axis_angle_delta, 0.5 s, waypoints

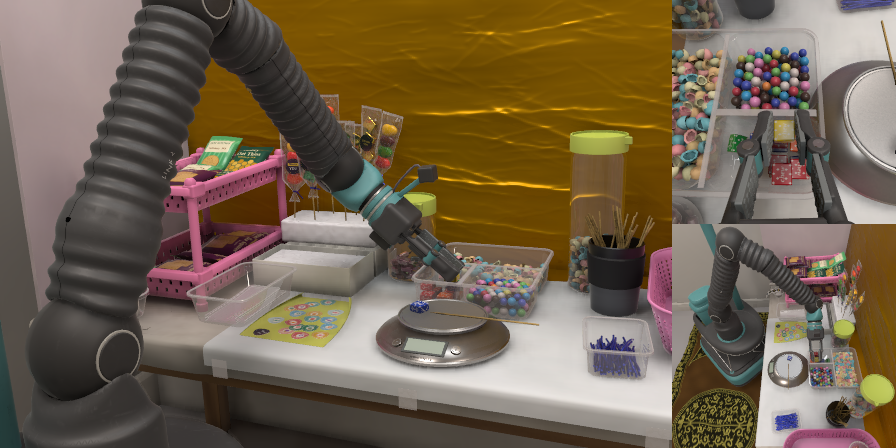R 599 156 63, 56 -51 -65, -67 -74 0, 19. Camera 61 -821 418, 33 91 -24, 93 -35 -5

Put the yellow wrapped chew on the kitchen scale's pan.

position: -2.9 -4.5 2.3; rotation: 0.05 0.19 0.98 35.1; gripper: 1.7
